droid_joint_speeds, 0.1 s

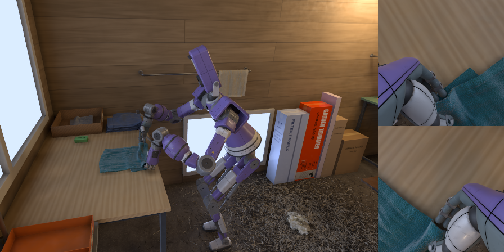R joints 72 33 -33 108 50 -103 131, 544 -120 47, 18 71 -68, 21 -70 -68, 32, tips 15 24 124, 21 70 126, 4 70 125, -12 71 122. L joints 70 38 -31 110 52 -102 131, 539 150 45, 21 -70 -68, -18 -71 68, 31, tips 15 -24 124, 21 -70 125, 4 -70 125, -12 -71 121. Torso joints 369. Base. Camera 643 1438 837, -24 -88 -40, -97 25 2

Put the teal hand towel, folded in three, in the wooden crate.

[-0.02, 0.14, 0.13, 0.00, 0.11, 0.00, -0.12, 0.67, 0.000, 0.000, 0.000, 0.000, 0.000, 0.000, 0.000, 0.000, 0.000, 0.000, 0.000, 0.000, -0.04, 0.15, 0.13, -0.01, 0.12, 0.02, -0.13, 0.68, 0.000, 0.000, 0.000, 0.000, 0.000, 0.000, 0.000, 0.000, 0.000, 0.000, 0.000, 0.000, 0.000, 0.000, 0.000, 0.00]
